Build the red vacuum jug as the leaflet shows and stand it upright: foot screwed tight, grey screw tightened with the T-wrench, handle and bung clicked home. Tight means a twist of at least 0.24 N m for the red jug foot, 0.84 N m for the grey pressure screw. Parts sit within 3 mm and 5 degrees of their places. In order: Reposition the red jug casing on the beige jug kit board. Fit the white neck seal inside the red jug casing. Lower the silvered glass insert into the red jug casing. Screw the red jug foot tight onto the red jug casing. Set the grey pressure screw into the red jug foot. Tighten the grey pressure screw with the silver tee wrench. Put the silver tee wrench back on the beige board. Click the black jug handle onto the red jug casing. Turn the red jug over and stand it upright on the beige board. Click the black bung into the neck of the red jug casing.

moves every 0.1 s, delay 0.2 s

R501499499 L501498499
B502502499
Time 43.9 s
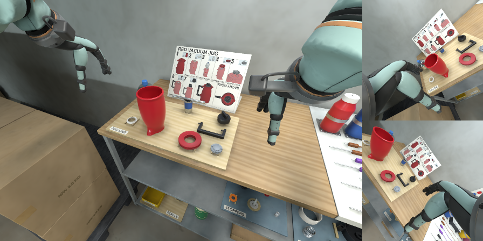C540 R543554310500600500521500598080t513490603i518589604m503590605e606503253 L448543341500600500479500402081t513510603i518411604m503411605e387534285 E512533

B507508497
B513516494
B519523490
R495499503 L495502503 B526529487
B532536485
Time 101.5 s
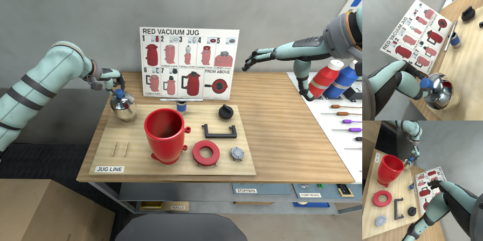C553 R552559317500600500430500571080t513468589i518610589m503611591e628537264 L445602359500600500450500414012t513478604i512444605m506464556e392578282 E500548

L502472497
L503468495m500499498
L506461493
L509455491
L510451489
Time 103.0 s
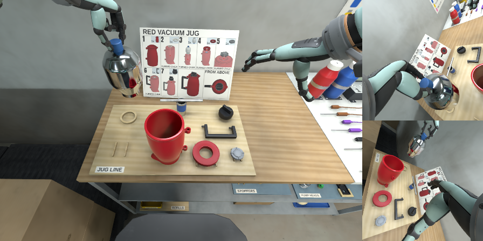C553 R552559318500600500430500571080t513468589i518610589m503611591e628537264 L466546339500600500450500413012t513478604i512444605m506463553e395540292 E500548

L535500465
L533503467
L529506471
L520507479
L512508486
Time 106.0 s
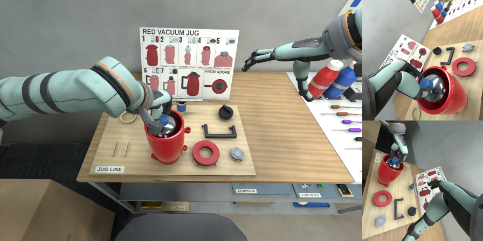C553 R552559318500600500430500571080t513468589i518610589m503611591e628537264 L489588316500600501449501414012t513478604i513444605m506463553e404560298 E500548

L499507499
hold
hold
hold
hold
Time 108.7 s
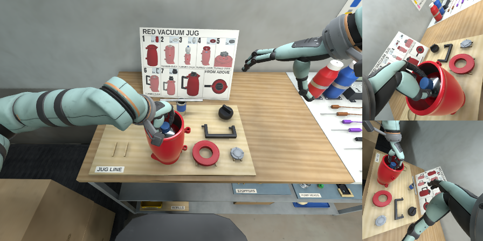C553 R552559318500600500430500571080t513468589i518610589m503611591e628537265 L490594316500600501449501414016t510480604i519441606m506463553e404565297 E500548

Li496500499m500500505
Lm500500504
Lt501500500m500500503
hold
Lm500500501
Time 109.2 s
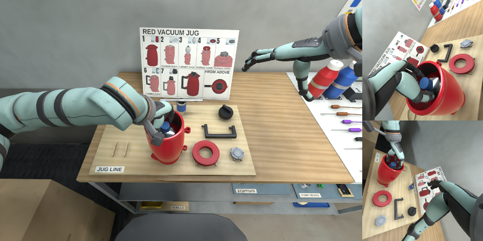C553 R552559318500600500430500571080t513468589i518610589m503611591e628537265 L490594316500600501449501414028t512488604i513433605m506463560e404565297 E500548

hold
R497503498t500505504i499495504m500494504 L499493499
R493512498500498500500 L499483498
R489522498500497500500t500504504m500495504 L499472498500499498500
R486531498500496501500t500502502i500497503m500496503 L499465499500498496500
R483537497501495501500i500497503 L495469498499496493500
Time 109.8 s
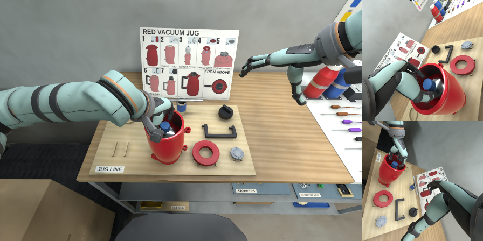C553 R549565317500600500428500569080t513473593i517605593m504605595e628540266 L490588315501600501450502414027t513488604i513433605m506463562e404560298 E500548

R482540497501495500500t500502501 L489481497498494489500e481501488
R481541496501495500500t500502501i501500500m500501500 L486491500498493485500
R480541496501495501500t500504502i500497501m500498501 L486496506498492484500
R480541497501495501500t500500501i500499500m500500501 L486498511498492484500
R481541497501495501500t500501501i500498501m500498500 L485499512498492484500
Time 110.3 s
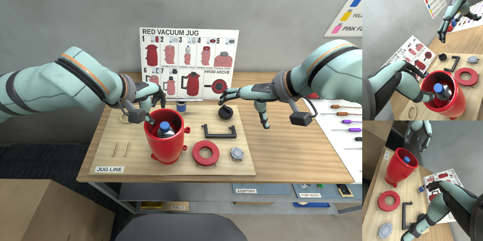C553 R541585317499600501422499563080t513475594i518603595m504603597e626552271 L486578316520598500459508409027t513488604i513433605m506463562e397558294 E500548

R482541497501495501500t500509504i500493503m500496501e486539505 L484500511499491484500
R482542497501495500500t500500499i500501500m500501500e485540503 L482501510499491484500
R482539497501495500500t500498499m500502500 L481504508498492484500
R483535497501496501500 L481507507498492484500
R487529497500497501500 L481511505499492484500e489528465
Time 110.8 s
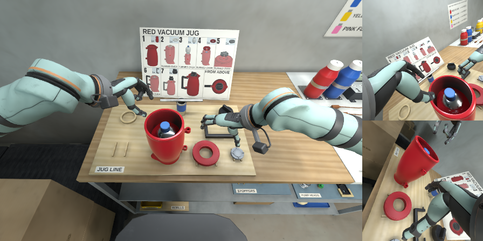C553 R530609316498600502416497555080t512480597i518599597m504601598e619573274 L478579322549587502478514403027t513488604i513433605m506463562e385569279 E500548

R491521498500497500500 L482515503499492484500e492531463
R495512499 L484519499498492485500e496531462
R498504499 L486523496498492485500
L489529491499492484500
L493535485498491484500
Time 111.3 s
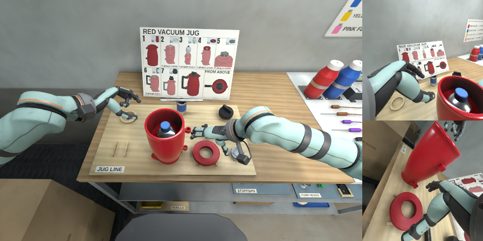C553 R525622315497600501414497551080t513477596i518602596m504603598e614584274 L468588325574567509499514401027t513488604i513433605m506463562e380587255 E500548

L497534482498492486500
L501527480499494490500
L503523480499496492500
L503522480499496492500
R500499499 L502527481499495490500
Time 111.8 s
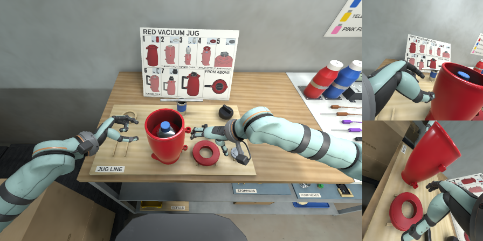C553 R525622315497600501414497551080t513477596i518602596m504603598e614584274 L466603317585549517514510402027t513488604i513433605m506463562e385602234 E500548

L502536482498494487500
L504541487498493486500
L507539495499493488500
L512530502499495491500
L516516505499498495500
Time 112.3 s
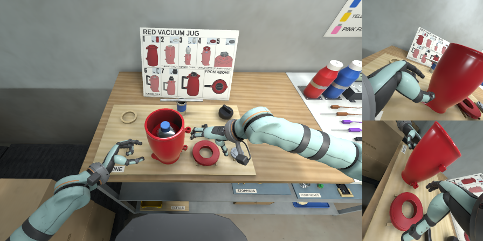C553 R525622315497600502414497551080t513477596i518602596m504603598e614585275 L468622309592530526527503404027t513488604i513433605m506463562e396609213 E500548

L514506504
hold
hold
hold
hold
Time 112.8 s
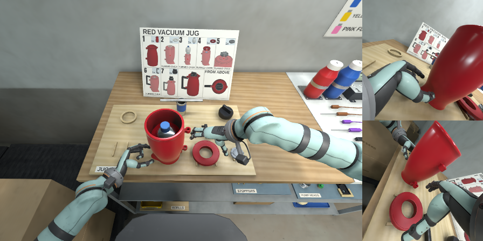C553 R525622315497600501414496551080t513477596i518602596m504603598e613584274 L474628311593524529530500405027t513488604i513433605m506463562e404615212 E500548

Lt500501500i500497500m500500501
Lt500511501i500486499m499497511
Lt499527497i502471493m498477530
Lt500536489i504464487m498445532
Lt499530485i505471486m499434515
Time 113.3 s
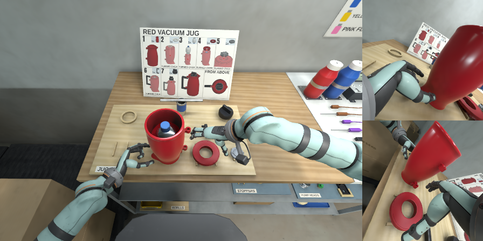C553 R525622315497600501414497551080t513477596i518602596m504603598e613584274 L474628311593524529530500405039t512495605i513424605m505462570e404615213 E500548

Lt499518488m500453500
Lt501508492m500475492
hold
hold
hold
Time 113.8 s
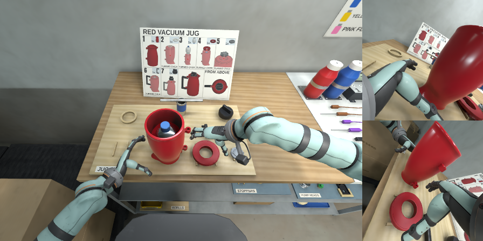C553 R525622315497600501414497551080t513477596i518602596m504603598e613585274 L474628311593524529530500405081t512531590i518390590m503392592e404615213 E500548

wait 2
R500507499
R500515499
R499517499
R499517500
R499516499
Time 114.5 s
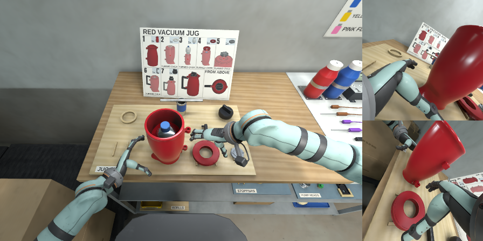C553 R525626315497600501414496551080t513477596i518602596m504603598e613587273 L474628311593524529530500405081t513531589i518390590m503390591e404615213 E500548

R499514499
R500508499
hold
hold
hold
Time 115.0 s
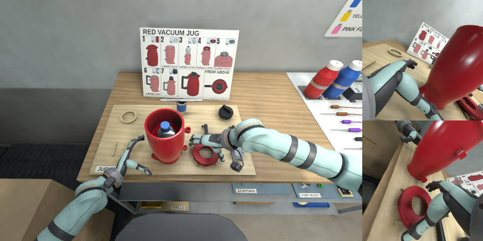C553 R524634315497600501414497551080t513477596i518602596m504603598e611591271 L474628311593524529530500405081t513531589i518390590m503390591e404615213 E500548

Rt500505503i500496503m500495503
hold
Ri500495503m500495503
Ri500495503m500495503
Rt500502501i500495503m500496503
Ri500496503m500495503
